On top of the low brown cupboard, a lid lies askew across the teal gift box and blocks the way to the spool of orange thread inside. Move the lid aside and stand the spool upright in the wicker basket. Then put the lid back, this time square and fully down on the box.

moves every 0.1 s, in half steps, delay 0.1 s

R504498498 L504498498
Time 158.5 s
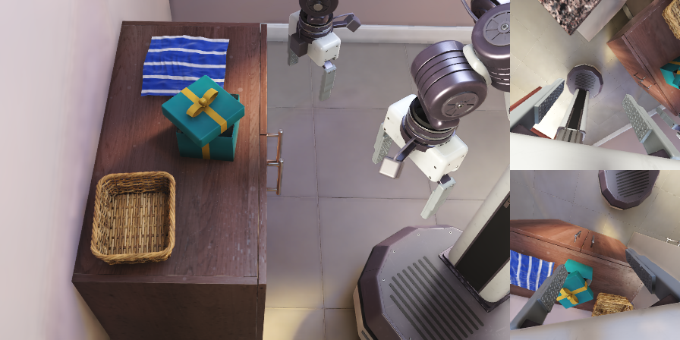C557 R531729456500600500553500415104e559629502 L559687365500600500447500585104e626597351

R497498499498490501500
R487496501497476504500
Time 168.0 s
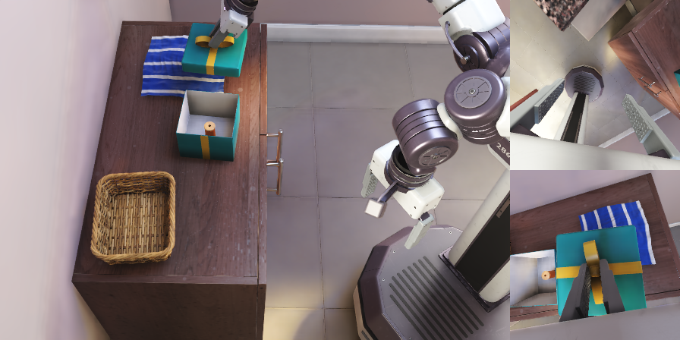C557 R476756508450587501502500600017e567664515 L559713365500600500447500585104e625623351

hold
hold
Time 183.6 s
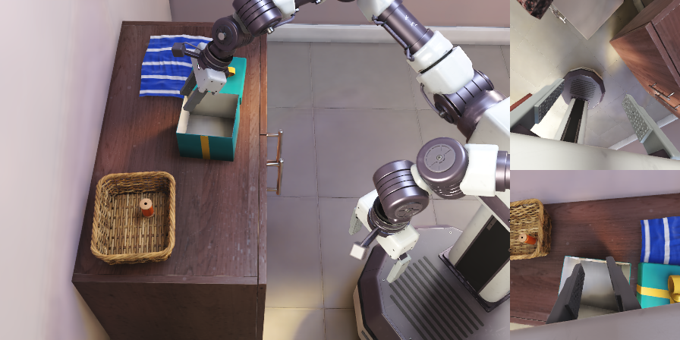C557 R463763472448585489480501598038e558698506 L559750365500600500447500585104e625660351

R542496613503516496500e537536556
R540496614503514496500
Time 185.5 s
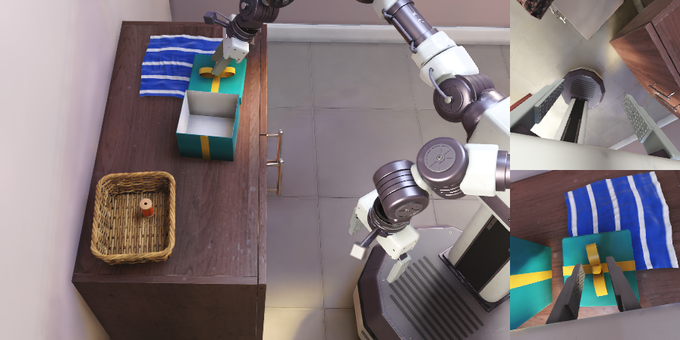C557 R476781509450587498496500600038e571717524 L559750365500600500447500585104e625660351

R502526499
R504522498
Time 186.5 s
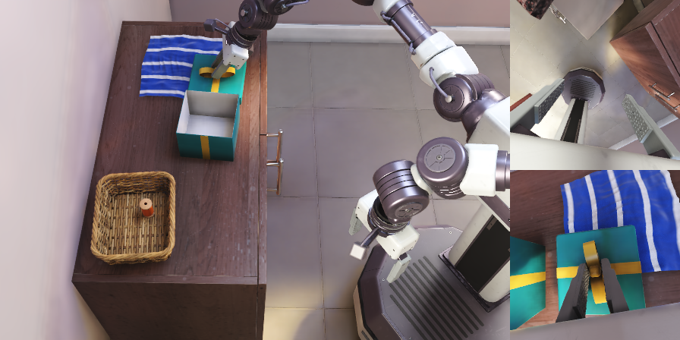C557 R476786509450587498496500600018e571718524 L559750365500600500447500585104e625660351

hold
hold
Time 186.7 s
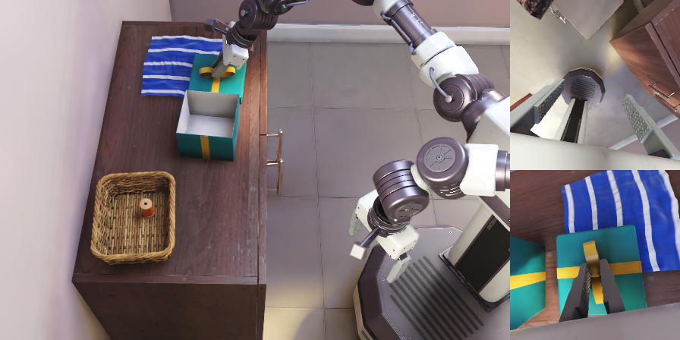C557 R476786509450587498496500600017e571718524 L559750365500600500447500585104e625660351

hold
R504496500
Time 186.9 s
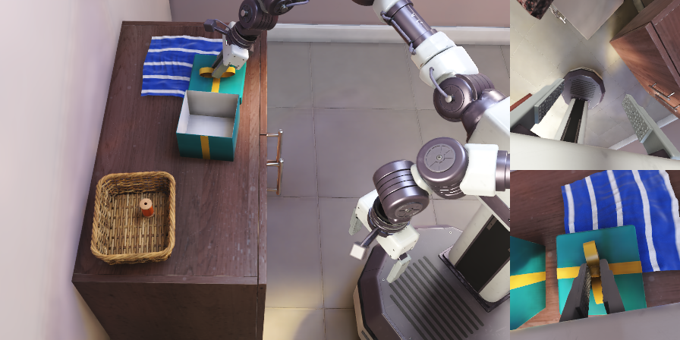C557 R476786509450587498496500600017e571718524 L559750365500600500447500585104e625660351

R504484500
R503466501
R502438499
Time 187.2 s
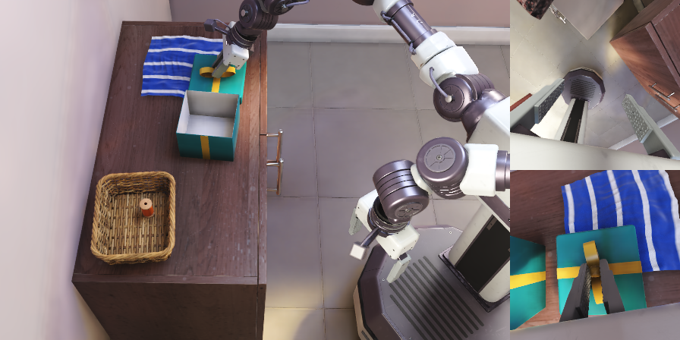C557 R476785509450587498496500600017e571718524 L559750365500600500447500585104e625660351

R504416500
R504398500e500438480
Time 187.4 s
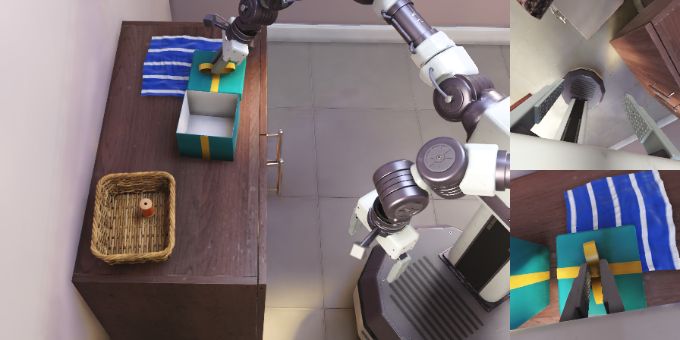C557 R476781509450587498496500600017e571717524 L559750365500600500447500585104e625660351

R505390496e503422474
R502402481e502426471
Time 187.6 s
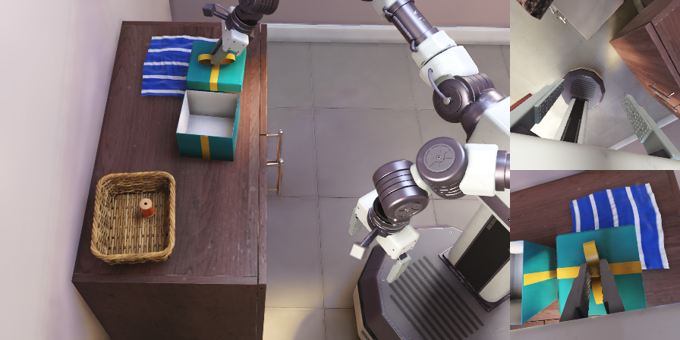C557 R476769510450587498496500600017e571708521 L559750365500600500447500585104e625660351

R501422464499500503500e497448475
R501454440497500504500e493470481
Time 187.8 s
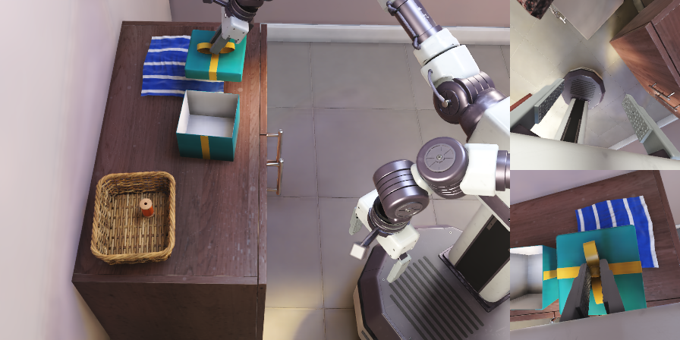C557 R476760507450587498496500600017e571702518 L559750365500600500447500585104e625660351

R499474417495500504500e490482483
R497490395494500505500e484486481
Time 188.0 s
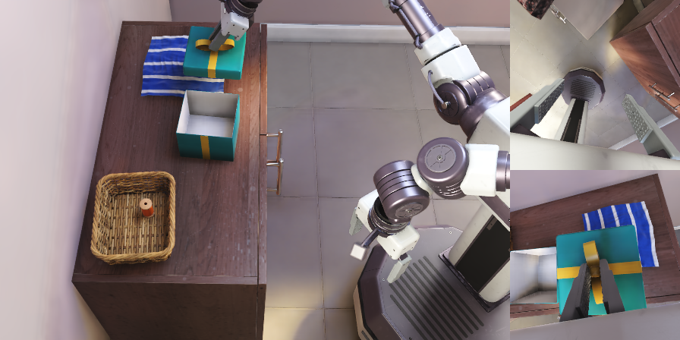C557 R476756501449586497496501600017e571700517 L559750365500600500447500585104e625660351

R498494386494500507500
R499496381494500507500
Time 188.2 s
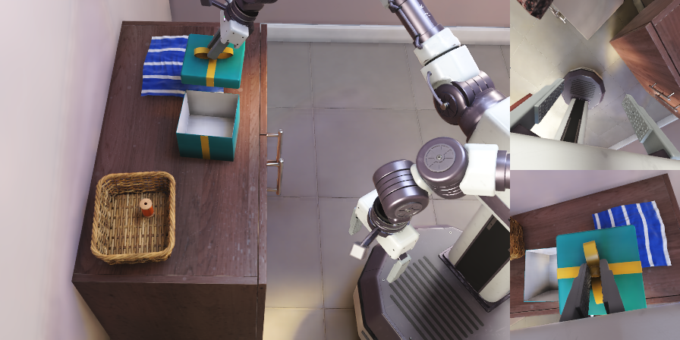C557 R475755494448585496496502600017e570699516 L559750365500600500447500585104e625660351

R499496385494500507500
R498498397494500505500
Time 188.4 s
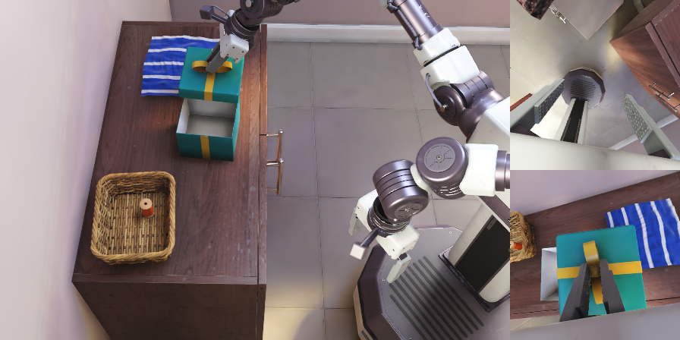C557 R475755483446584495496503600017e568697513 L559750365500600500447500585104e625660351

R499500419495500504500
R501506446497500504500
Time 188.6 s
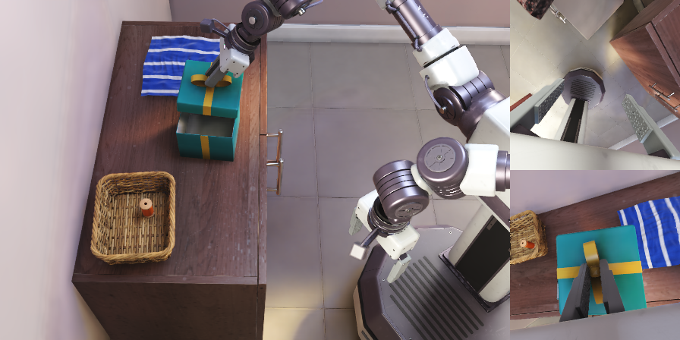C557 R474755472444583494497505600017e565694510 L559750365500600500447500585104e625660351

R502512471
R502510490498500501500
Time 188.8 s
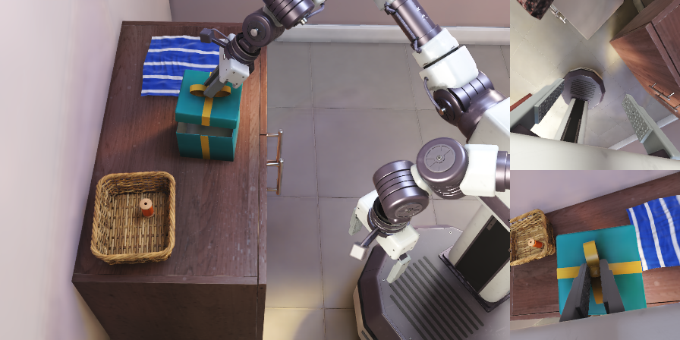C557 R474756466443582493497506600017e563693507 L559750365500600500447500585104e625660351

hold
hold
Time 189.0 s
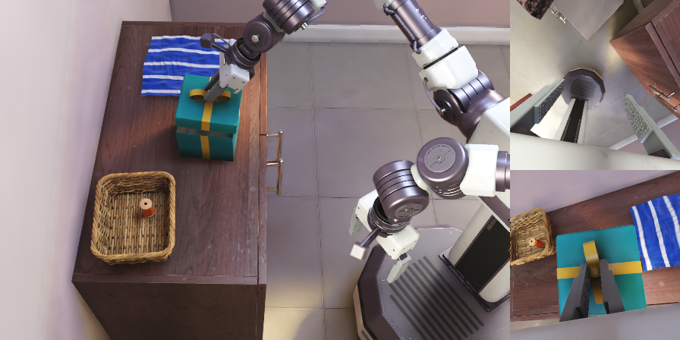C557 R474757465443582493497507600017e563693507 L559750365500600500447500585104e625660351

hold
R504498500
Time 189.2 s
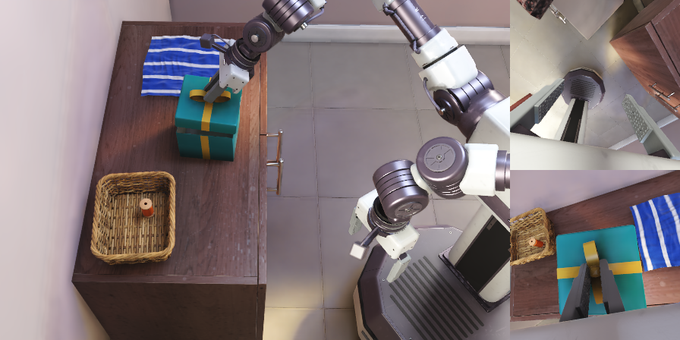C557 R474757465443582493497507600017e563693507 L559750365500600500447500585104e625660351

R504502500
R502508499
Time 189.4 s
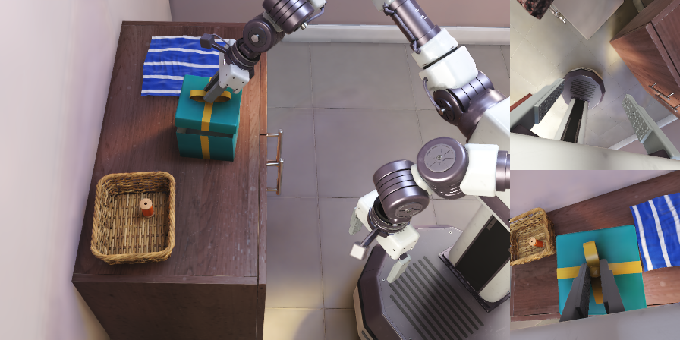C557 R474757465443582493497507600017e563694507 L559750365500600500447500585104e626660351

R502510499
R502510499500502500500
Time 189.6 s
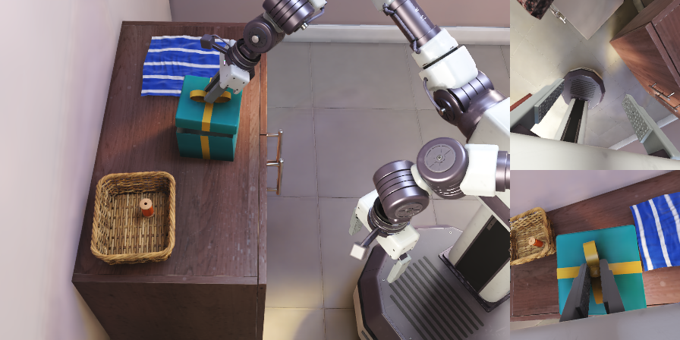C557 R474759465443582493497507600017e563694507 L559750365500600500447500585104e625660351

R502508499
R501508497
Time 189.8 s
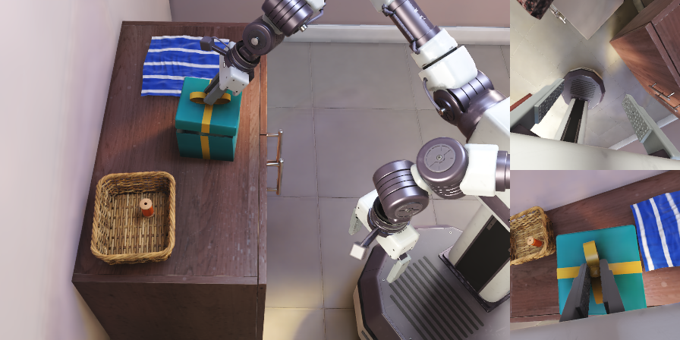C557 R474759465443582493497507600017e563694507 L559750365500600500447500585104e625660351

R498504496
R497500495499500498500
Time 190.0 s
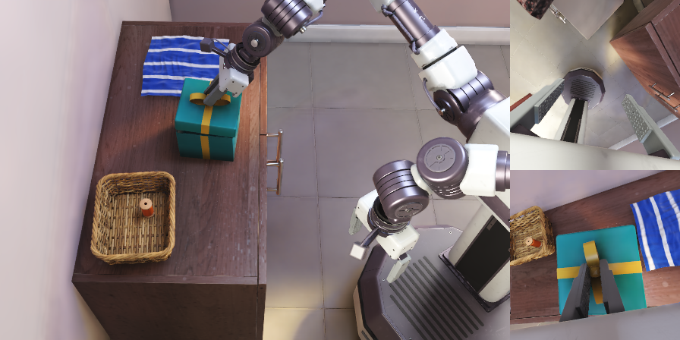C557 R474760465443582493498507600017e562695507 L559750365500600500447500585104e625660351

R496500495
R497502495503500496500
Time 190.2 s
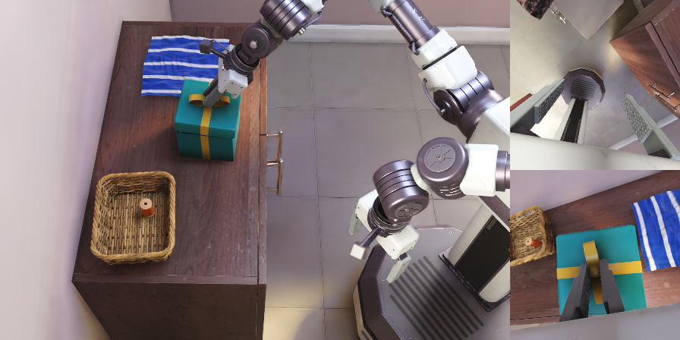C557 R473761464444583493498507600017e561694506 L559750365500600500447500585104e625660351

R498504496505500496500
R500506496507500492500
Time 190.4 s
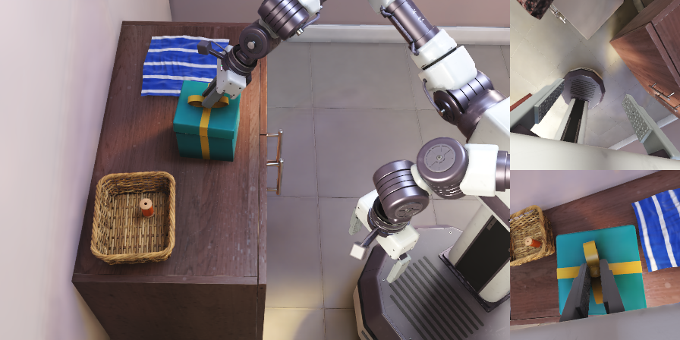C557 R473762464445583494498506600017e560693504 L559750365500600500447500585104e625660351

R501508497507500492500
R501510497507500492500
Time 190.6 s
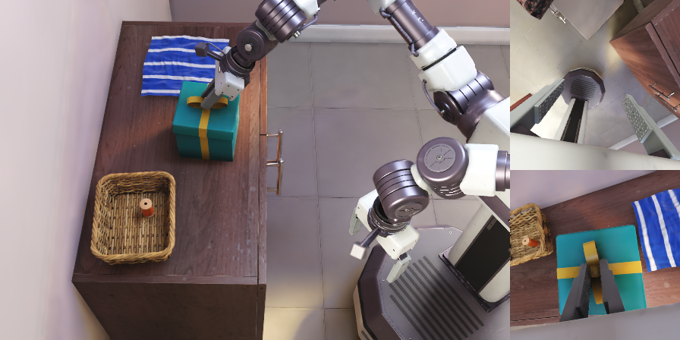C557 R472762464447585496498504600017e559691501 L559750365500600500447500585104e626660351

R502510499504500494500
R504510500
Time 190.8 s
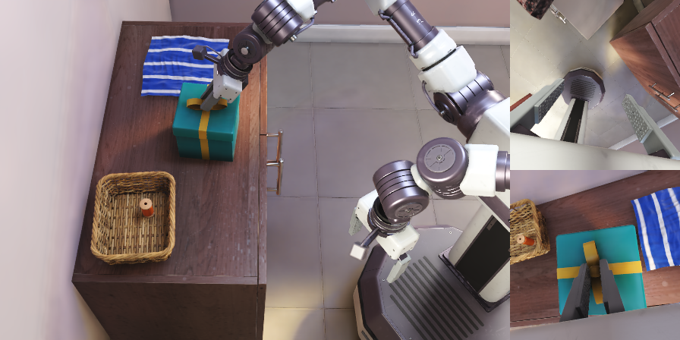C557 R472764464450586498498502600017e558691499 L559750365500600500447500585104e626660351

R504510503
R505510502
